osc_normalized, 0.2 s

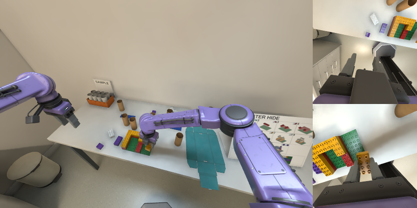R 448 28 100, -1 0 -100, -43 -90 1, 30. L 457 388 307, 0 0 -100, -26 -97 0, 51. Base. Camera 133 -2 716, 74 -2 -68, -3 -100 0

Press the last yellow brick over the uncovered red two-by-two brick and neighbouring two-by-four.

[0.057, 0.212, -0.061, 0.004, 0.003, 0.135, 0.57, 0.001, 0.002, -0.001, 0.000, 0.000, 0.000, -0.09, 0.000, 0.000, 0.000]
